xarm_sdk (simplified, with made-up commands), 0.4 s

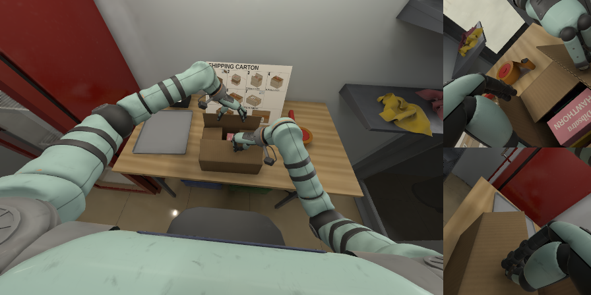R 383 -23 160, 7 19 -98, 34 92 21, 0, tips 11 36 102, 20 40 105, 3 39 104. L 499 7 202, 0 0 -100, -5 100 0, 81, tips 14 11 103, 18 -89 104, 3 -92 105. Base. Camera 70 6 644, 55 5 -84, 9 -100 0
right.set_servo_cartesian([383.4, -22.6, 160.5, 168.1, 0.2, 159.8])
right.set_gripper_position(0)
right.move_thumb(10.8, 35.5, 101.9)
right.move_index(19.9, 39.8, 104.8)
right.move_middle(2.7, 38.7, 103.8)
left.set_servo_cartesian([499.1, 6.6, 202.2, -179.9, 0.2, -177.2])
left.set_gripper_position(850)
left.move_thumb(13.7, 11.3, 102.8)
left.move_index(17.7, -89.5, 103.9)
left.move_middle(3.4, -92.2, 105.1)
base.move(0.0, 0.0, 0.0)

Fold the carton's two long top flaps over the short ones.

right.set_servo_cartesian([385.7, -22.8, 157.9, 168.1, 0.1, 159.9])
right.move_thumb(10.8, 35.5, 100.9)
right.move_index(18.9, 38.8, 104.8)
right.move_middle(1.7, 43.7, 106.8)
left.set_servo_cartesian([559.3, 13.1, 190.8, -179.9, 0.2, -174.2])
left.move_thumb(13.4, 11.1, 102.6)
left.move_index(17.7, -89.8, 104.7)
left.move_middle(3.3, -90.0, 105.2)
base.move(0.0, 0.2, 0.0)
